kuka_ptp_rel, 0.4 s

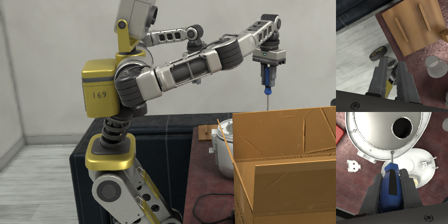R joints 106 0 -92 54 -75 98 18, 515 21 323, -2 2 -100, -59 80 3, 24. L joints 96 96 -87 127 96 -98 74, 291 391 243, -1 0 -100, 69 -73 0, 15. Torso joints 396. Base. Camera 128 -1618 817, 1 94 -33, 100 -4 -7

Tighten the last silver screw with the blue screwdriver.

R: PTP_REL {A1 -1.47, A2 0.87, A3 2.79, A4 1.33, A5 -2.86, A6 0.52, A7 -47.76}
R: GRIP(0.0)
